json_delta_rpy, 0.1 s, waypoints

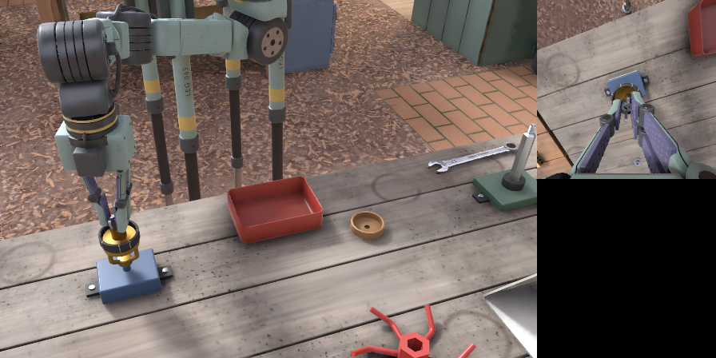R 623 -487 145, 0 0 -100, 54 84 0, 14. Camera 1230 -616 648, -67 43 -61, 54 84 0

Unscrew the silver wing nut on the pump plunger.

{"arm": {"position": {"x": -0.3, "y": 0.3, "z": 1.9}, "rotation": {"roll": 0.0, "pitch": 0.0, "yaw": -2.5}, "grip": 0.39}}
